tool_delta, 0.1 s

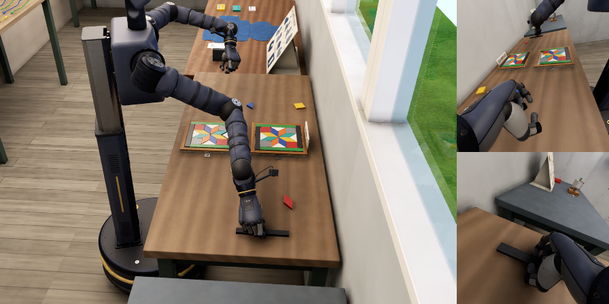R 117 1094 1070, 34 94 -6, -8 -4 -100, 8, tips 17 30 107, 18 63 108, 6 43 74, -10 40 66, -22 39 59. L -20 983 2045, -32 92 -22, -43 6 90, 12, tips 17 -28 107, 18 -66 108, 6 -43 74, -10 -40 66, -21 -39 59. Base. Camera 1095, 0 58 81, 100 0 0

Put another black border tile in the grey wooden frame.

R500500500500500500498t500501498i500498498m500500498r500500498l501500498 L500500500500500500499t500500500i500500500m500500500r500500500l500500500
